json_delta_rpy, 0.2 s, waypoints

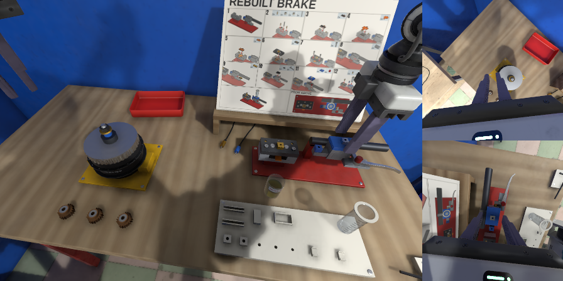R 476 -330 128, 0 0 -100, -99 13 0, 56. L 456 342 287, 19 18 -97, 71 -71 1, 20. Base. Head 0 48. Camera 149 0 482, 67 0 -74, 0 -100 0

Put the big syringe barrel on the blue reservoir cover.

{"right": {"position": {"x": -1.4, "y": 3.4, "z": 14.4}, "rotation": {"roll": 0.7, "pitch": 0.3, "yaw": -4.0}}, "left": {"position": {"x": 0.0, "y": 0.0, "z": -0.1}}, "head": {"pan": -0.1, "tilt": 0.0}}
